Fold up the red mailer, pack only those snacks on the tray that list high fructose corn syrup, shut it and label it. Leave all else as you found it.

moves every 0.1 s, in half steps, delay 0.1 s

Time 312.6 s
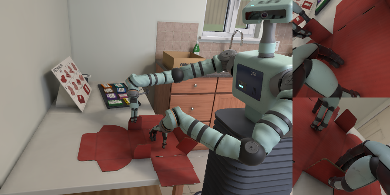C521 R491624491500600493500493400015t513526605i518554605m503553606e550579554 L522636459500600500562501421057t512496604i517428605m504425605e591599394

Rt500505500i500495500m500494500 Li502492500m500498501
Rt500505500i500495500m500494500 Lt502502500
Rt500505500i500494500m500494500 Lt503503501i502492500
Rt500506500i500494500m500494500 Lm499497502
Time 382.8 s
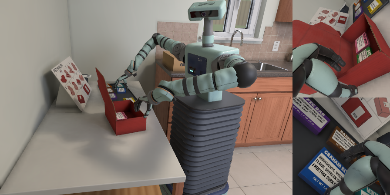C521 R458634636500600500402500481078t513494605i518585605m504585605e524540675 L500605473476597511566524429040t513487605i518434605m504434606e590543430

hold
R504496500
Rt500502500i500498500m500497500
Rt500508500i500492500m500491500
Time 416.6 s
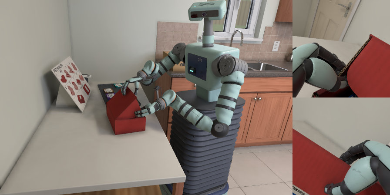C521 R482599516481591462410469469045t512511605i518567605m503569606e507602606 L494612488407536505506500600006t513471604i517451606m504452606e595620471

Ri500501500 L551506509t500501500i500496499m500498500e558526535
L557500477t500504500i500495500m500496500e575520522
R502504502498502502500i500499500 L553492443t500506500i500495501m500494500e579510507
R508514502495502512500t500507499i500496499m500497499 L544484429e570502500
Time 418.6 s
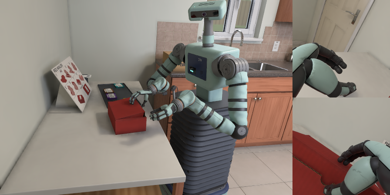C521 R494617520462582458419448472048t513512604i518569605m504576606e519613617 L513604468407536505506500600030t513482604i517439605m504440606e619623474

R502518502498500500500t499495500i500502500m500493499
R502510502m500492499
Rm500492499e494496500
Rm499492500
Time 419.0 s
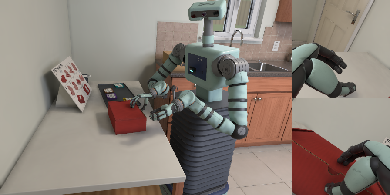C521 R494621520462582457419448473048t513511605i518569605m504574605e520613618 L513604468407536505506500600030t513482604i517439605m504440606e619623474

Rt500499500m499491500
hold
Rm499490499
Rm500489499
hold
Rm500488498 L502496500
L502494500
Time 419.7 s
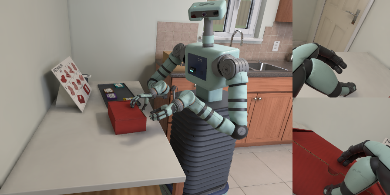C521 R494621520462582457419448472050t512509604i518570605m504573606e519613618 L513604468407536505506500600030t513482604i517439605m504440606e619623474

Rm499487498
hold
Rm499487498
hold
R498474504502502500500m500487498
R496430506502506504500i500499500m500489499
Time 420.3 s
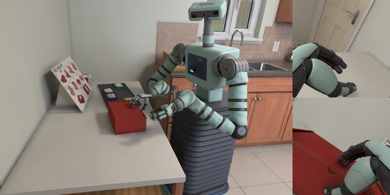C521 R494620520462582457419448472048t512509604i518570605m503568605e519613617 L513604468407536505506500600030t513482604i517439605m504440606e619623474

R491418511501510514500t500506500i500493500m500499501e495496474
R483442517503516524500t500512500i500488500m500498501e493494482 Lt500499500i500501500m500501500
R477466521506522530500m500497501e497498488 L502494500494508496500t500495500i500505500m500506500
R475478521506522532500t500504500i500495500 L498488498485518489500
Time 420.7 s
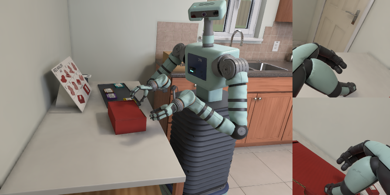C521 R490606523447577464424438479032t512516605i518562605m503561605e518613613 L513604468407536506507500600029t513481604i517440605m504440606e619622472

R475484521504522532500i499500500m500501500 L496482496483524485500t500495500i500505500m500506500
R475488521504522530500t501505499i500496500m500498500 L496482498481526483500t500498500m500501500
R475488523506522530500t500502500i500499500m500499500 L496482498481526483500t500495499i500504499m500502499
R475486523506522532500t500506499i500496499m500498500 L496480498481524485500t500498500i500502500e492452436
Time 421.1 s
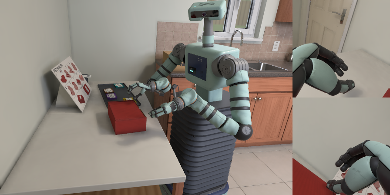C521 R484603528426563477438423488025t513521604i518557605m503558605e518613613 L512602468414548517525512596018t513476604i517445605m504446606e619615459

R483490517503516524500t500499500i500501500 L494480498481524485500t500496499i500503499m500503499
R494496508t500499500 L494482498481526483500t501491497i500506498m500504499
L496482500481526483500t500498500i500501500m499500500
R500496502 L496482500481526483500t500494499i500503500m500501500
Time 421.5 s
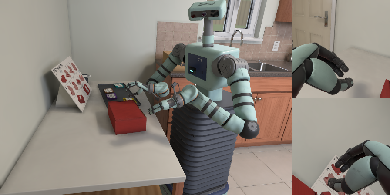C521 R480601531416553486448415491023t513521604i518558605m503557605e518612612 L511599467425561524545521587007t513469603i517451604m504450604e617603446

L494482500481526483500t499505502i500497502m500498501
L492480500481526485500
R502498502 L494480498481526485500
L494482500481526483500i500499500
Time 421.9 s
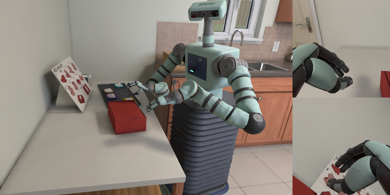C521 R480601531416553486448415491024t513521604i518558605m503557605e518612612 L510596467438574528564526573012t513472604i517448606m504448605e614590437

L494482502481526483500
L494480500481524483500
L494480500481524483500
L494482500481526485500
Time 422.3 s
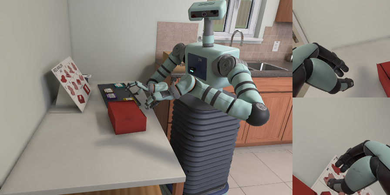C521 R480601531416553486448415491024t513521604i518558605m503557605e518612612 L509593466454585526579526555014t512474605i517448606m504448605e610577431

L494482502481526485500
L494480502481526483500
L494482502481526483500
L494482502483524485500
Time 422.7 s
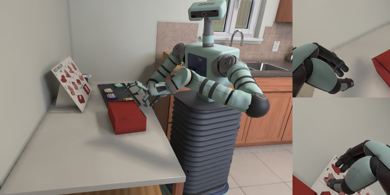C521 R480601531416553486448415491024t513521604i518558605m503557605e518612612 L507590466470593521591522534014t512474605i517448606m504448605e605568429

L496486502487518489500
hold
hold
L502496502500500500500
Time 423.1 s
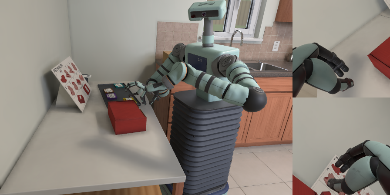C521 R480601531416553486448415491024t513521604i518558605m503557605e518612612 L507588466478596516596518523014t512474605i517448606m504448605e603565428

hold
hold
R500496504
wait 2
R502498504
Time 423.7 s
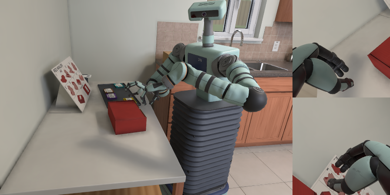C521 R480601531416553486448415491024t513521604i518558605m503557605e518612612 L507588466478596517596518523014t512474605i517448606m504448605e603565428

B499495500
B496483500
B493468501
B490457501
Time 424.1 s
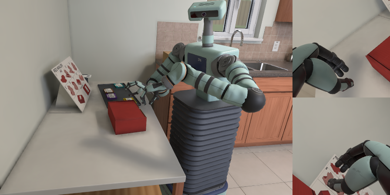C521 R479601537416553486448415490024t513521604i518558605m503557605e516612621 L506589471478596517596518523014t512474605i517448606m504448605e601565436

L499492518 B489451501
B489452501
B491460501
B494474500
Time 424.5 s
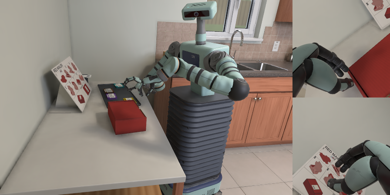C521 R475601560417553485448415491024t513521604i518558605m503557605e512612640 L502588495479596516596518523014t512474605i517448606m504448605e598565456

hold
hold
hold
hold
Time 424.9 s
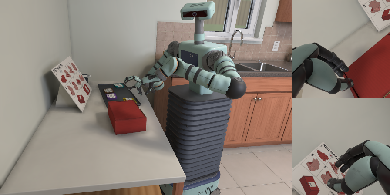C521 R475601560417553485448415490024t513521604i518558605m503557605e512612642 L502589495478596517596517523014t512474605i517448606m504448605e598565459

hold
hold
hold
hold
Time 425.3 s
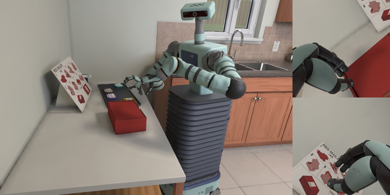C521 R475601561417553485448415491024t513521604i518558605m503557605e512612643 L502588496478596516596518523014t512474605i517448606m504448605e598565459

hold
hold
R480498543t500499500i500501500m500501500
R461500584e485478587
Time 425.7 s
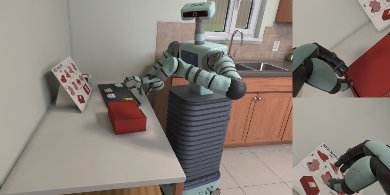C521 R473601564417553485448415491024t513521604i518558605m503557605e512612646 L502588495478596517596518523014t512474605i517448606m504448605e598565458

R454500599e484468601
R454500599e490462601
R455500595e494456597
R455498593e499448592
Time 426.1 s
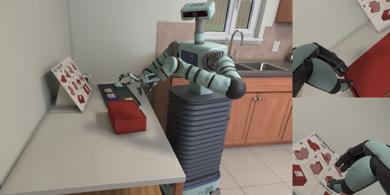C521 R463602585417553485448415491026t513520604i518559605m503558605e509603669 L502588496478596516596518523014t512474605i517448606m504448605e598565458

R455500593e505442590
R455500595e509438584
R454500597e513434577
R453500595e514430569
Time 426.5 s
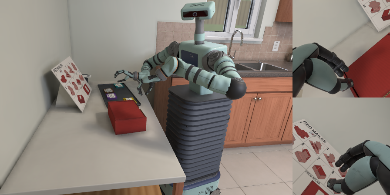C521 R452602606417553485448415491026t513520604i518559605m503558605e511589689 L502588496478596516596518523014t512474605i517448606m504448605e598565458

R455500593e515430559
R455498593e517432549
R455498593e519434543
R455498595e518438535
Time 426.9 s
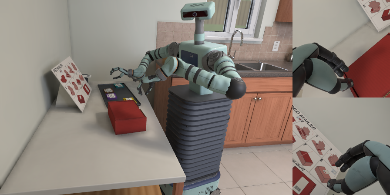C521 R441603627417553485448415491026t513520604i518559605m503558605e515573701 L502588496478596516596518523014t512474605i517448606m504448605e598565458

R455500593e515446525
R457500585
R473500552e519500513
Re529546508
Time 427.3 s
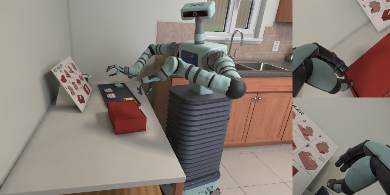C521 R432604643417553485448415491026t513520604i518559605m503558605e519565706 L502588496478596516596518523014t512474605i517448606m504448605e598565458

Re536564506
Re540570502
Re542576496
Re543580487
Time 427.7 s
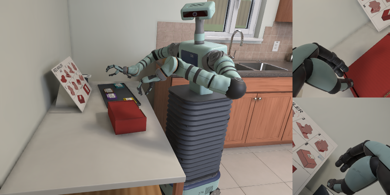C521 R432604643417554485447416491026t513520604i518559605m503558605e528580707 L502588496478596516596518523014t512474605i517448606m504448605e598565458

R502496502e543580479
Re540580472
Re538580464
Re534574458
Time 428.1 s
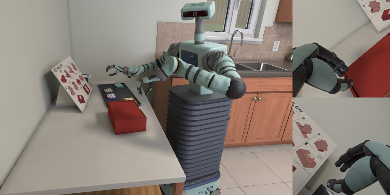C521 R432604644417553485447416491026t513520604i518559605m503558605e537597701 L502588496478596516596518523014t512474605i517448606m504448605e598565459

R485498523t500502500i500498500e520546469
R459502558t501507499i500495499m500498500e499512488
R442506575t500502500i500498500m500499500e484498495
R434508578t500499500i500501500e473502486
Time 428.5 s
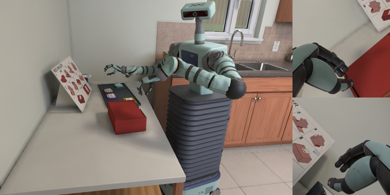C521 R424605654417553485448415491019t513524604i518555605m503557605e538602697 L502588496478596516596518523014t512474605i517448606m504448605e598565459

R430510576e464512472
R426510572
R424510567
R422510565
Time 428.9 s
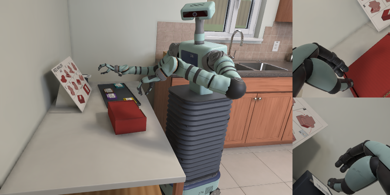C521 R410607668417553485448415491023t513522604i518558605m503557605e532604692 L502588496478596516596518523014t512474605i517448606m504448605e598565459

R445510547
R479504519
hold
hold
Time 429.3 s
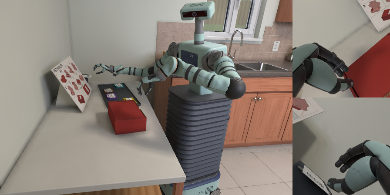C521 R400610676417553485448415491023t513522604i518558605m503557605e521606681 L502588496478596516596518523014t512474605i517448606m504448605e598565458

hold
hold
R500496498
R500494496
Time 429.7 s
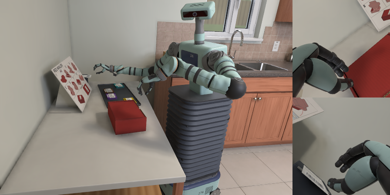C521 R400610676417553485448415491023t513522604i518558605m503557605e521606681 L502588496478596516596518523014t512474605i517448606m504448605e598565458

hold
hold
R504496500
hold
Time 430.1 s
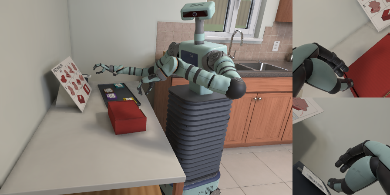C521 R400609676417553485448415491023t513522604i518558605m503557605e521606681 L502588496478596516596518523014t512474605i517448606m504448605e598565458

R502500500 L502500500
R502512500e498508508 L502512500e498502496
R502528500e499518522 L500530500e496508492
R500540500e498530526 L500540500e493518490
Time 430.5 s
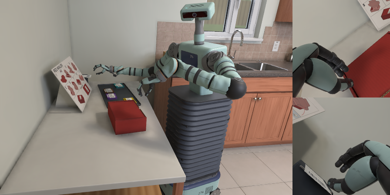C521 R400613676417553485448415491023t513522604i518558605m503557605e521608683 L502592496479596516596517523014t512474605i517448606m504448605e598566458

R500536500e497532524 L500534498500500500500e495518490
R502520500e499522518 L502520500e498510492
R504498500e499506512 L506502502e500498496
R506490502e498498504 L508494502
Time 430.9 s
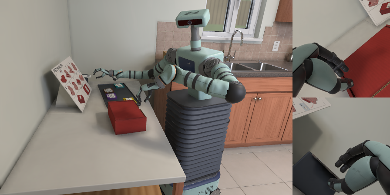C521 R400619676417553485448415491023t513522604i518558605m503557605e521613688 L501598496479596516596517523014t512474605i517448606m504448605e598568456

Re498498496
hold
hold
R480502495
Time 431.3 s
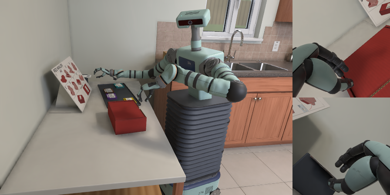C521 R400619676417553485448415491023t513522604i518558605m503557605e521612688 L502597496479596516596517523014t512474605i517448606m504448605e598567456

R459502492500502500500
R451502491
R455502493
R476498495
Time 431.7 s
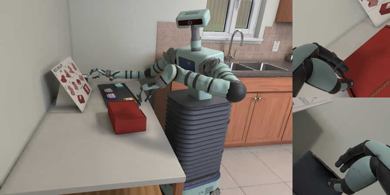C521 R390620674416553486448415491023t513522604i518558605m503557605e511610680 L502597496479596516596517523014t512474605i517448606m504448605e598567456

hold
hold
Rt500501500i500498500m500498500
Rt500504500i500496500m500495500
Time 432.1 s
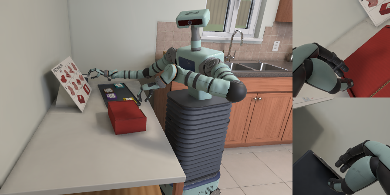C521 R389620674416553486448415491023t513522604i518557605m503557605e510609680 L502597496479596516596517523014t512474605i517448606m504448605e598567456

hold
Ri500496500m500495500
Rt500503500i500496500m500495500
Ri500496500m500495500
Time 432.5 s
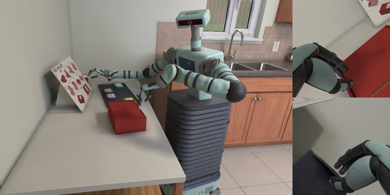C521 R389620674416553486448415491013t513526604i518552605m503551605e510609680 L502597496479596516596517523014t512474605i517448606m504448605e598567456

Rt500503500i500496500m500495500
Rt500503500i500496500m500495500
Rt500503500i500495500m501500500
Rt500503500i500495500
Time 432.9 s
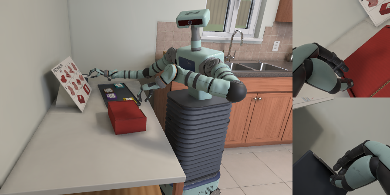C521 R389620674416553486448415491006t513529604i518547605m503547606e510609680 L502597496479596516596517523014t512474605i517448606m504448605e598567456

Rt500503500i500495500m500501499
Rt500503501i500500499
Rt500504500i500501499
Rt500505500
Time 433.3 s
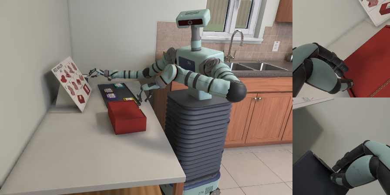C521 R389620674416553486448415491003t513532605i518547605m503548605e510609680 L502597496479596516596517523014t512474605i517448606m504448605e598567456

Rt500503499i500496499m500499500
Rt500507497i499492498m500497499
Rt500508497i499492498
Rt501509496i499492497m500497498
Rt501510497i499491497m501496499
